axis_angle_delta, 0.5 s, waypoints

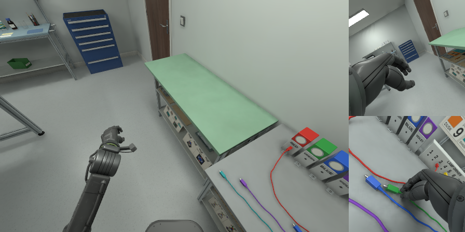R 97 -519 863, 4 2 -100, 53 -85 0, 0, tips 12 32 106, 20 42 105, 5 44 106, -8 34 52, -18 34 48. L 462 236 1016, 52 -3 -85, -76 -48 -44, 21, tips 13 -22 105, 20 -57 105, 6 -56 105, -8 -34 55, -18 -33 50. Base. Head 0 48. Camera 129 0 1512, 67 0 -74, 0 -100 0

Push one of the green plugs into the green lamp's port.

right position: -3.3 -2.8 0.0; rotation: -0.97 0.24 0.08 0.1; thumb: 0.1 1.5 -0.5; index: -0.2 -0.3 -0.1; middle: 0.0 -0.5 -0.2; ring: 0.0 0.0 -0.2; little: 0.0 0.0 -0.3
left position: 0.0 0.0 0.0; rotation: 0.78 0.61 0.15 0.1; gripper: 2.1; thumb: 0.0 0.0 0.0; index: 0.0 0.0 0.0; middle: 0.0 0.0 0.0; ring: 0.0 0.0 0.0; little: 0.0 0.0 0.0
base: 0.0 0.0 0.0
